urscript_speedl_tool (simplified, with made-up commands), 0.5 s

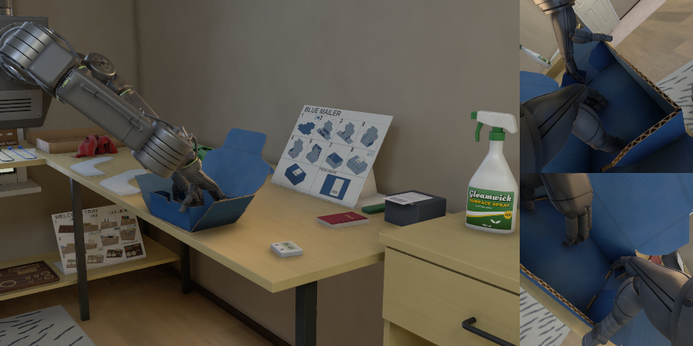R -156 434 1511, -5 97 -25, 77 20 60, 81, tips 10 -22 96, 17 101 96, 5 105 95, -11 100 96, -24 97 79. L -217 463 1640, 1 100 0, -68 0 73, 64, tips 13 -1 104, 18 -78 105, 4 -78 105, -10 -78 102, -23 -79 90. Base. Camera 478, 0 21 98, 100 0 0

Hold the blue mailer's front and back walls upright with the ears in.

right: speedl(in_tool([0.000, -0.005, 0.008, 0.15, -0.02, -0.03]), a=5)
right: rq_move(0)
right: set_thumb([0.000, 0.005, 0.002])
right: set_index([0.000, -0.005, 0.004])
right: set_middle([-0.001, -0.006, 0.004])
right: set_ring([0.000, -0.004, 0.003])
right: set_little([0.000, -0.004, 0.004])
left: speedl(in_tool([0.000, 0.000, 0.000, 0.00, 0.00, 0.00]), a=5)
left: rq_move(41)
left: set_thumb([0.000, 0.000, 0.000])
left: set_index([0.000, 0.000, 0.000])
left: set_middle([0.000, 0.000, 0.000])
left: set_ring([0.000, 0.000, 0.000])
left: set_little([0.000, 0.000, 0.000])
set_base([0.000, 0.000, 0.000])
